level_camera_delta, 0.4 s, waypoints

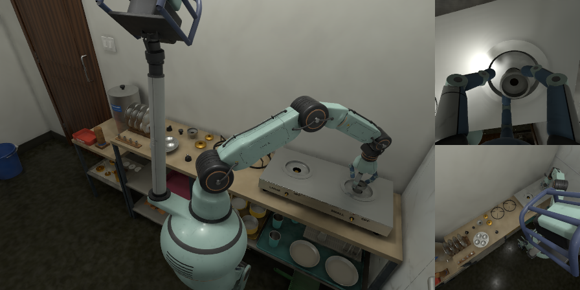R 648 791 835, 8 99 10, 32 7 -94, 56, tips 0 -32 145, 33 16 146, -34 17 146. Base. Camera 917, 1 58 81, 100 -1 0

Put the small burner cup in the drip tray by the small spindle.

R500520500500500500485t500500500i492498498m508499499 B500500500
